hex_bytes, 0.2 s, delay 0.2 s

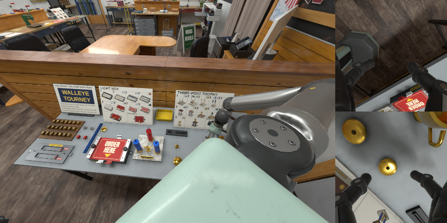R 317 721 401, 0 100 0, -58 0 -81, 67, tips 0 -44 145, 23 100 131, 0 41 146, -23 101 131. L -559 556 -62, 0 100 0, -66 0 75, 56, tips 0 37 145, 23 -95 136, 0 -36 147, -23 -95 136. Base. Camera 780, 0 75 66, 100 0 0

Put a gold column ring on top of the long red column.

7DE7CF8FD8008008008BD80081D8008008008008007DA8008008008008008008008008008008E2800800800800800800800800800800800800800800800
